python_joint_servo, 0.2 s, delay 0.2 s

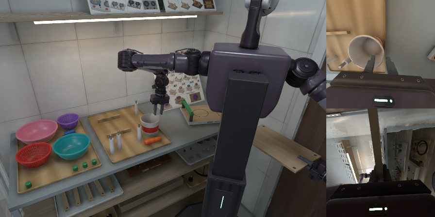R joints -48 46 -14 62 17 89 -57, 150 -387 45, 70 71 0, 0 0 -100, 12. L joints 91 102 -117 123 -74 -17 -32, 248 432 140, -7 8 -99, 61 -78 -10, 32. Torso joints 856. Base. Camera -909 110 823, 85 21 -48, 26 -97 2
right.servo_j([-0.839, 0.808, -0.248, 1.083, 0.289, 1.556, -0.995])
right.gripper.move(0.012)
left.servo_j([1.591, 1.778, -2.037, 2.152, -1.288, -0.291, -0.555])
left.gripper.move(0.032)
torso.move(0.856)
base.move(0.000, 0.000, 0.000)

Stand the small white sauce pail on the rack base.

right.servo_j([-0.823, 0.795, -0.246, 1.065, 0.284, 1.585, -0.994])
right.gripper.move(0.000)
left.servo_j([1.550, 1.740, -2.083, 2.126, -1.196, -0.328, -0.559])
